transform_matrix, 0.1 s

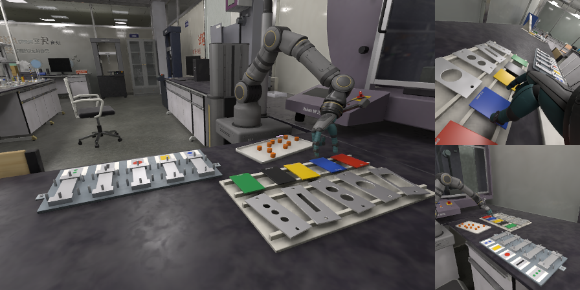R 550 -2 859, 34 0 -94, 0 -100 0, 40, tips 12 3 105, 13 76 106, 5 36 62. Base. Camera 1009 -529 1112, -87 34 -35, 37 93 -1
matrix: 0.941 0.003 0.339 0.550 0.002 -1.000 0.005 -0.002 0.339 -0.004 -0.941 0.859; gripper: 0.040; thumb: 0.012 0.003 0.105; index: 0.013 0.076 0.106; middle: 0.005 0.036 0.062
base: 0.000 0.000 0.000

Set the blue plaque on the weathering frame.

matrix: 0.941 0.003 0.339 0.550 0.001 -1.000 0.005 -0.002 0.339 -0.004 -0.941 0.859; gripper: 0.045; thumb: 0.012 0.000 0.104; index: 0.013 0.079 0.105; middle: 0.005 0.037 0.063
